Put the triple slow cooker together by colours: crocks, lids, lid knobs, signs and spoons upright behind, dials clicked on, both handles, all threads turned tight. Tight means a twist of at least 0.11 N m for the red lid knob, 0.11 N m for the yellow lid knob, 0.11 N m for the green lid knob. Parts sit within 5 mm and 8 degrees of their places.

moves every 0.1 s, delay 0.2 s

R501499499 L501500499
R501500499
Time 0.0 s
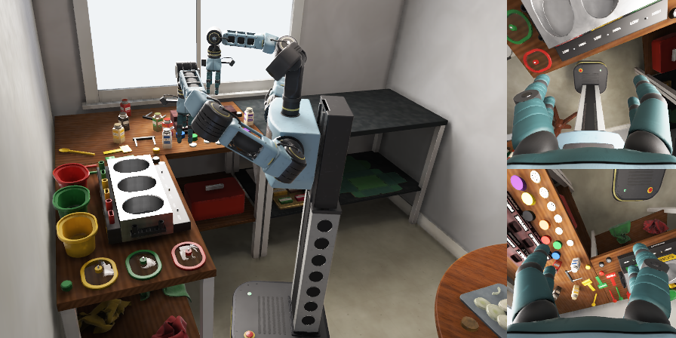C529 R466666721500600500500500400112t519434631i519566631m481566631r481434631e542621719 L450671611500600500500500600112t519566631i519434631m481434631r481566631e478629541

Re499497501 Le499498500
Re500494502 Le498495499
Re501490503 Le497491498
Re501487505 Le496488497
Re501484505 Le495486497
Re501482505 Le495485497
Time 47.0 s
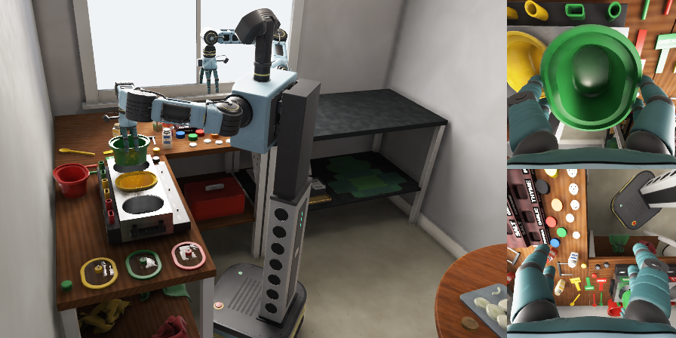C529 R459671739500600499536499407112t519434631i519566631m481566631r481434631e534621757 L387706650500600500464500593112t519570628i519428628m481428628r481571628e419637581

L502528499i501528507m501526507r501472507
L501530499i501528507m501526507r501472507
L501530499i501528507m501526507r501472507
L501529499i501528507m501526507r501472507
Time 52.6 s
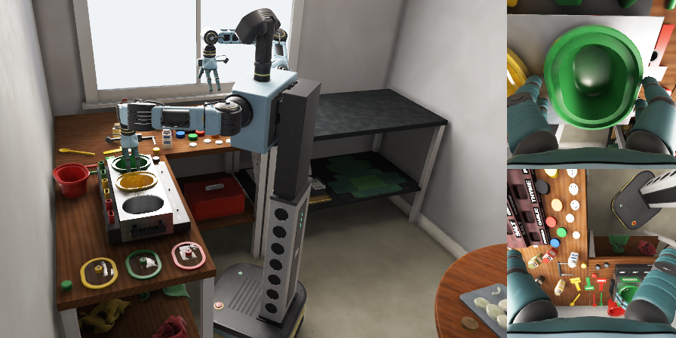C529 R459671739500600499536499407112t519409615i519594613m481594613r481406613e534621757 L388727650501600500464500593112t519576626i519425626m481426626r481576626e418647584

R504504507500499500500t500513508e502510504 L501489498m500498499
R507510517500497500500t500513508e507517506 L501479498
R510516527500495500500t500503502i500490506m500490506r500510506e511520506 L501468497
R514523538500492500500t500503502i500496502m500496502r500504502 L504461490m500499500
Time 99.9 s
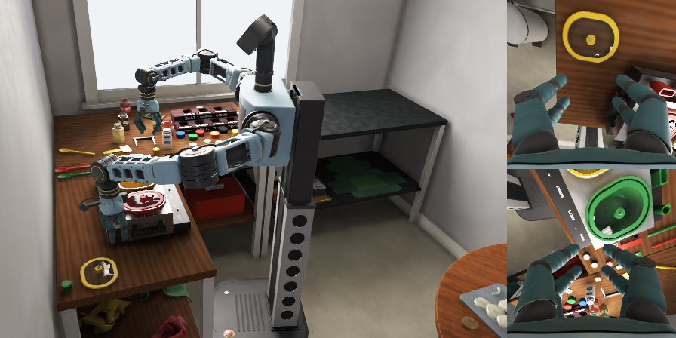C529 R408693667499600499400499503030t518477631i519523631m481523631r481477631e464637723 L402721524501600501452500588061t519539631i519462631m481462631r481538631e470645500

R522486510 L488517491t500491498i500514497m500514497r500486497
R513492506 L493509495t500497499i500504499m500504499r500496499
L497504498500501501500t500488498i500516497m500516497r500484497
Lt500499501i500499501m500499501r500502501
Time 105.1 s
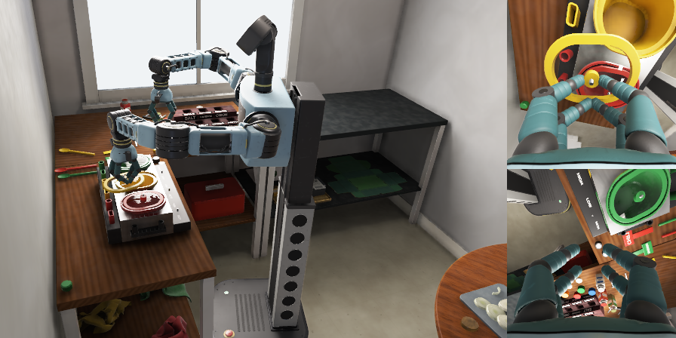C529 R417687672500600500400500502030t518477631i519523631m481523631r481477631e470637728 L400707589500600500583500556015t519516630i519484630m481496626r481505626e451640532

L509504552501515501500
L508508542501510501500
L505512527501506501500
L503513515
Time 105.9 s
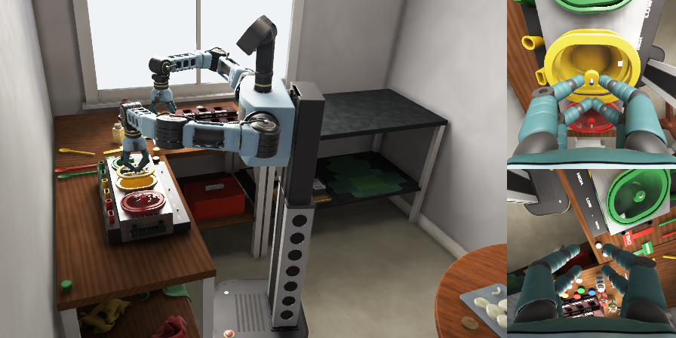C529 R417687672500600500400500502030t518477631i519523631m481523631r481477631e470637728 L402711611500600500593500536015t519516630i519484630m481496626r481505626e447644550

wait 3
L501499498
hold
L501499498
hold
Li500536477
hold
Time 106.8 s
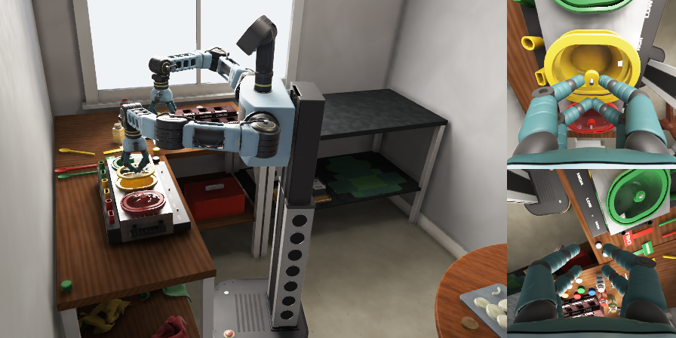C529 R417687672500600500400500502030t518477631i519523631m481523631r481477631e470637728 L402711611500600500593500536015t519516630i519484630m481496626r481505626e447644550

hold
L501505499
L502511499500499501500
L502517498499499501500
L502518498499499501500
L502517498
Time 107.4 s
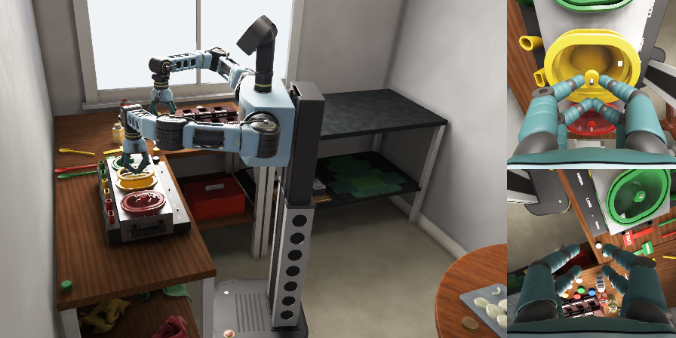C529 R417687672500600500400500502030t518477631i519523631m481523631r481477631e470637728 L402714611500600500593501537015t519516630i519484630m481496626r481505626e447645550

L501515499500499501500
L501513499
L501511499
L502508499
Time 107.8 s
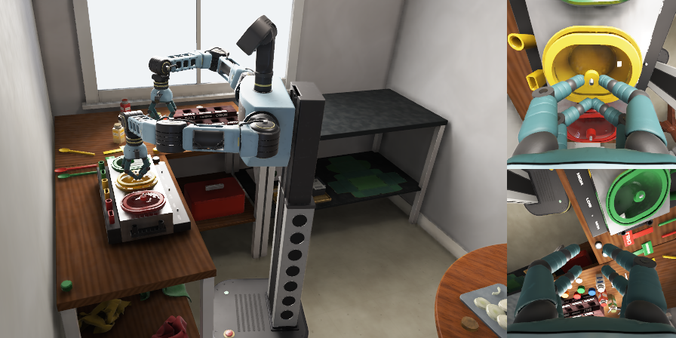C529 R417687672500600500400500502030t518477631i519523631m481523631r481477631e470637728 L402719611499600499593501537015t519516630i519484630m481496626r481505626e447647551

hold
hold
hold
hold
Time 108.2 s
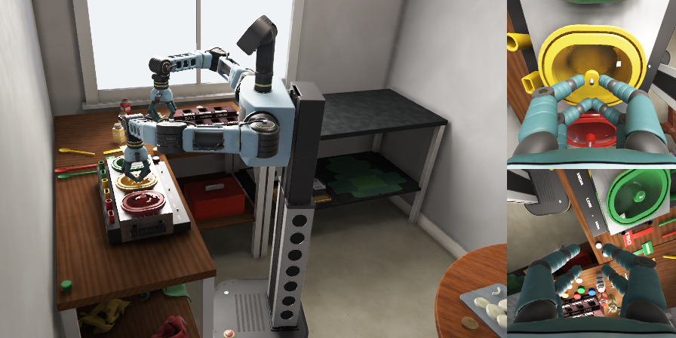C529 R418687672500600500400500502030t518477631i519523631m481523631r481477631e470637728 L403722611498600499593502538015t519516630i519484630m481496626r481505626e447649551

L502500499500492500500
L503500499500485500500
L503500499500485500500
hold
hold
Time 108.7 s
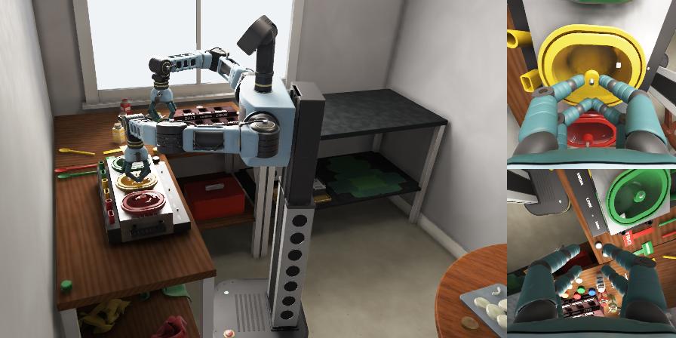C529 R418687672500600500400500502030t518477631i519523631m481523631r481477631e470637728 L403722611498600499590502544015t519516630i519484630m481496626r481505626e447649551

hold
hold
Lt500483493i500529484m500518489r500481489
L501499499t500494498i500511496m500507497r500493497
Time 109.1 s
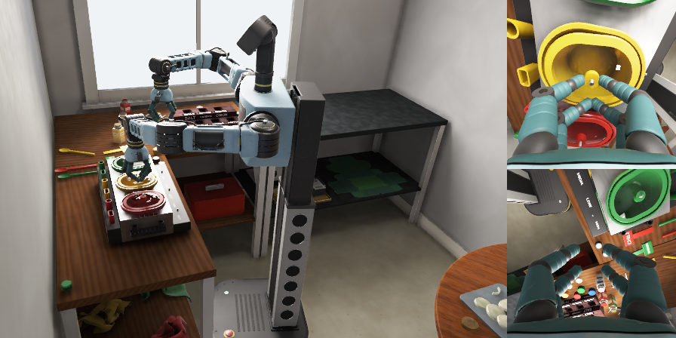C529 R418687672500600500400500502030t518477631i519523631m481523631r481477631e470637728 L403722612499600499586502551016t518517630i519484630m481495627r481506627e447649551

L501498499t500501500i500499500m500499500r500501500
Lt500503500i500497500m500497500r500503500
L501498499t500505500i500495500m500495500r500505500
L501498499t500506500i500494500m500488502r500511502
L502497499t500506501m500487503r500512503
Lt500502501m500488503r500511503
Lm500492502r500508502
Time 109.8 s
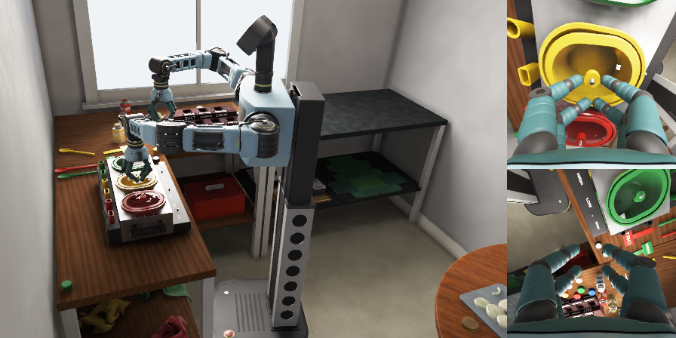C529 R417687672500600500400500502030t518477631i519523631m481523631r481477631e470637728 L403721611499600499586502551025t518521630i519480631m481490627r481511627e447648551

L501499499
Lm500497501r500503501
hold
hold
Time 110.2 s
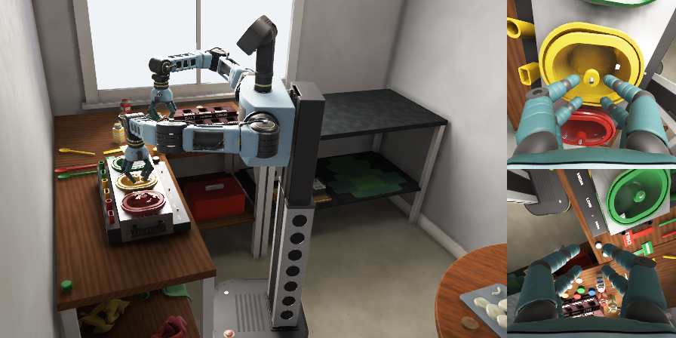C529 R417687672500600500400500502030t518477631i519523631m481523631r481477631e470637728 L403721611499600499586502551031t518523631i519476631m481478630r481522630e447648551

R498504503t500492500i500508500m500508500r500492500 L501493499
R494510509 L501485498
R488520516500501500500 L502473497
R483528523r500496500 L503465492
R477537530501503500500 L507463479e501477477
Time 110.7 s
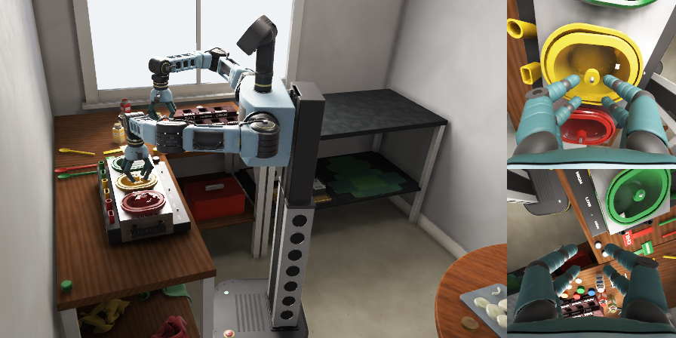C529 R416688674500600500400500503042t518470631i519529631m481529631r481471631e471638728 L403718611499600499586502551030t518523631i519476631m481477631r481523631e447646550

R473543535501504500500 L512466464
R470547539501505501500 L516472449500500499500
R469549540501505501500 L519477439
R468550541501505501500 L520480435
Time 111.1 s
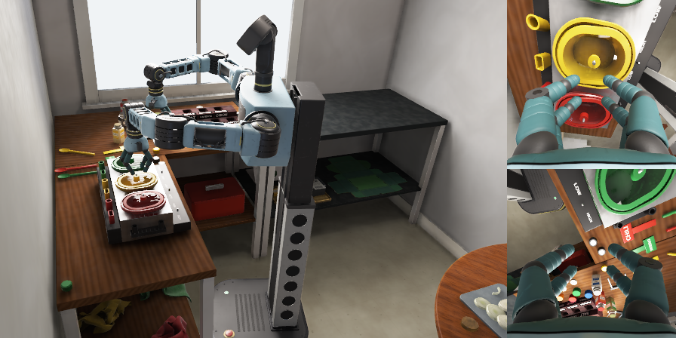C529 R408700683501600500400501506046t518469631i519531631m481531631r481469631e469642728 L405707605498600499586502551030t518523631i519476631m481477631r481523631e449639539

R468550542501504501500e482511490 L521482433
R469548540501504502500e479511487 L521483433
R471546538501504502500 L521483433
R475540534 L522483433500500498500
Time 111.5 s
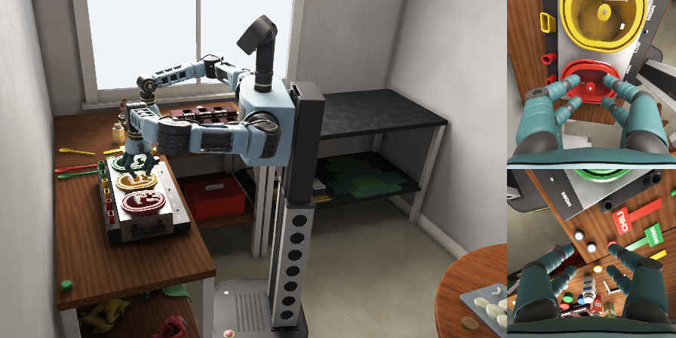C529 R398715695502600500401502511046t518469631i519531631m481531631r481469631e466645726 L411701587498600500586502551030t518523631i519476631m481477631r481523631e454636524

R478534529 L522482433
R483525521500502502500 L522482432
R488518515 L521482433e545498458
R494510508 L520483436
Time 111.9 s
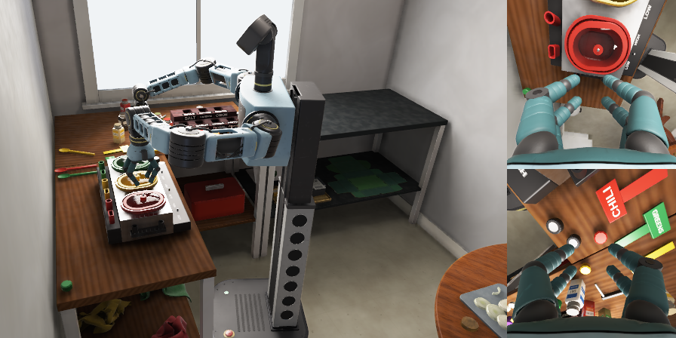C529 R389729706501600500401501514046t518469631i519531631m481531631r481469631e460649720 L418696567499600500586501551030t518523631i519476631m481477631r481523631e466634506

R498504504501500501500 L519484440
L517487447
L515489455
L511491465
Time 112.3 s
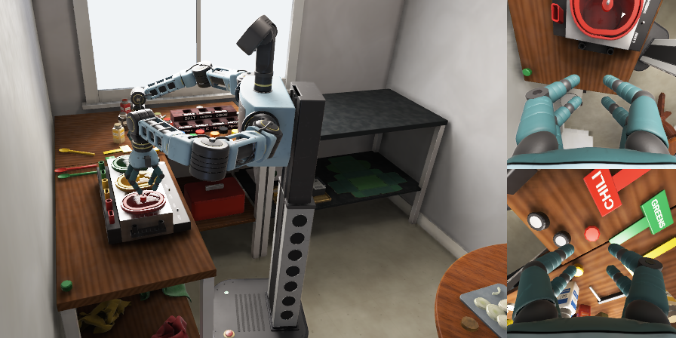C529 R385733710500600500401500515046t518469631i519531631m481531631r481469631e457652718 L425690546499600501586501551030t518523631i519476631m481477631r481523631e482634493

L508494475
L505496486
L503498493
hold
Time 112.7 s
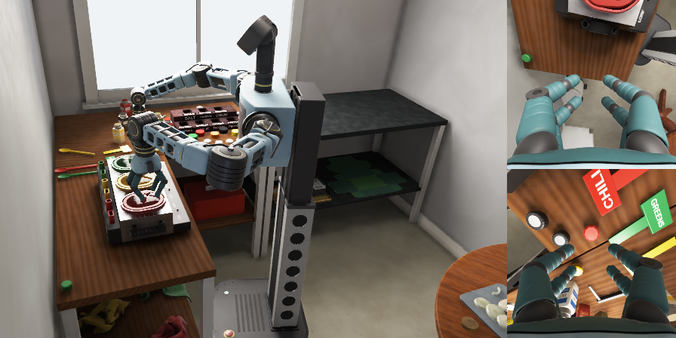C529 R385733710500600500401500515046t518469631i519531631m481531631r481469631e457652718 L430687534499600501586500551030t518523631i519476631m481477631r481523631e492636488

L501500499500500499500
hold
hold
hold
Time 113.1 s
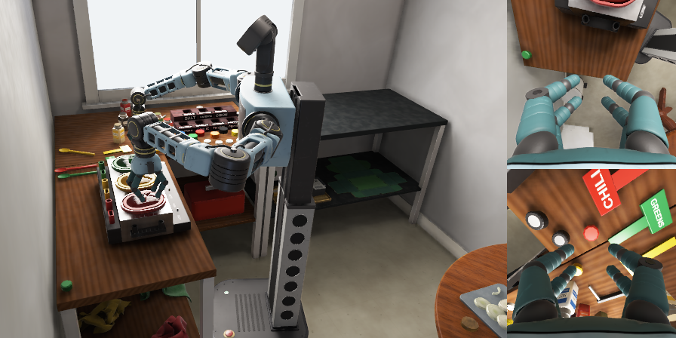C529 R385733710500600500401500515046t518469631i519531631m481531631r481469631e457652718 L430687532500600500586500551030t518523631i519476631m481477631r481523631e493637488

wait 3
L502499501
hold
hold
L501500500
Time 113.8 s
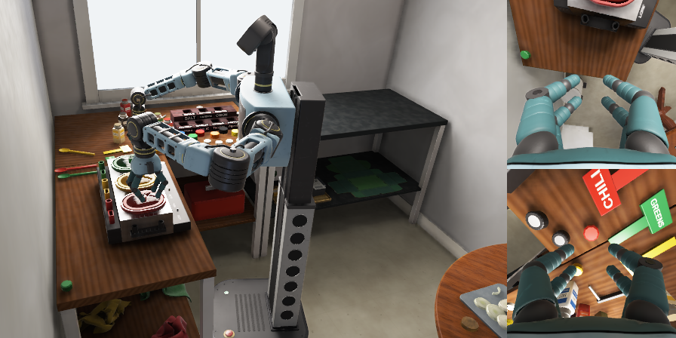C529 R385733710500600500401500515046t518469631i519531631m481531631r481469631e457652718 L430687533501600500586499551030t518523631i519476631m481477631r481523631e492637488

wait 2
R501507499t500503500i500494499m500494499r500505499
R501516499t500512498i500481496m500481496r500519496
R501527499t500506499i500490498m500490498r500510498
R502534499t500499501i500503501m500503501r500498501
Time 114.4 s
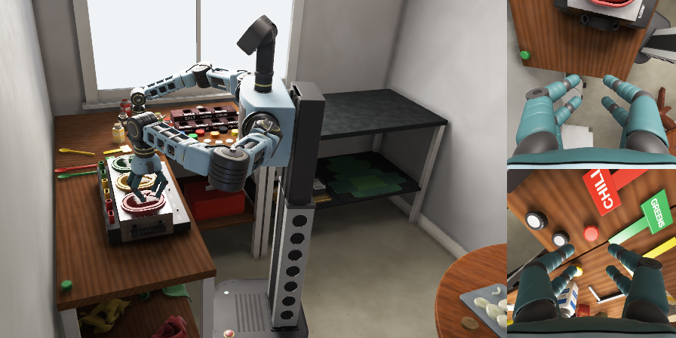C529 R385734710500600500401500515043t518470631i519529631m481529631r481470631e457652718 L430687533501600500586499551030t518523631i519476631m481477631r481523631e492637488

R502534499t500494501r500491502
R502530499500500500500
R502524499
R501518499m500502500
